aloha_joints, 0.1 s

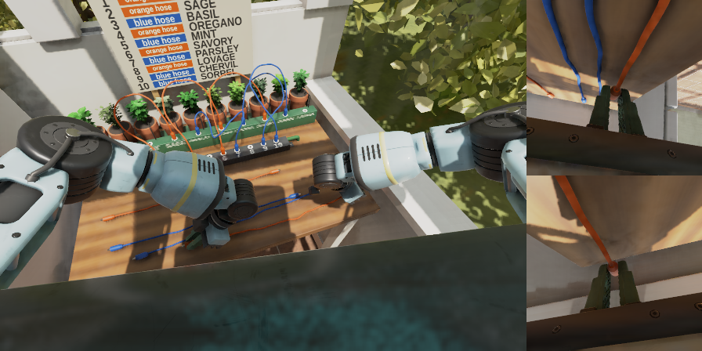R joints 91 34 -123 95 53 -92 -25, 447 -349 38, 13 -69 -71, 98 18 1, 12. L joints 93 2 -129 87 90 -95 9, 346 154 34, -14 70 -70, -98 -20 -1, 12. Torso joints 502. Base. Camera 109 -9 618, 59 -7 -80, -12 -99 0
[1.631, 0.041, -2.257, 1.520, 1.574, -1.662, 0.164, 0.11, 1.597, 0.594, -2.146, 1.652, 0.932, -1.608, -0.433, 0.11, 0.502, 0.000, 0.000, 0.000]

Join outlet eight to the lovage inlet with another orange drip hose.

[1.716, 0.045, -2.222, 1.544, 1.635, -1.704, 0.132, 0.00, 1.691, 0.601, -2.104, 1.679, 0.998, -1.672, -0.487, 0.00, 0.502, 0.000, 0.000, 0.000]
